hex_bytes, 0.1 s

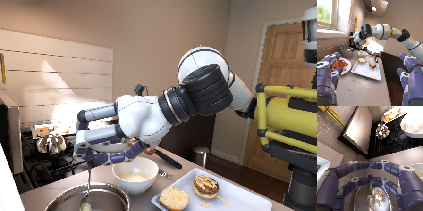R -171 210 433, -82 54 18, 50 55 67, 0, tips 29 -13 210, 29 9 211, -29 14 211, -29 -14 211. L 402 134 228, -78 7 62, 58 -28 77, 202, tips 29 117 235, 29 -117 234, -29 -117 234, -29 117 234. Camera 381, 1 19 98, 100 -7 0

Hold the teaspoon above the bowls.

7EB7F07E681C85C7EDFFF800800800800800800800800800800800800800800800800800800000800800800800800800800800800800800800
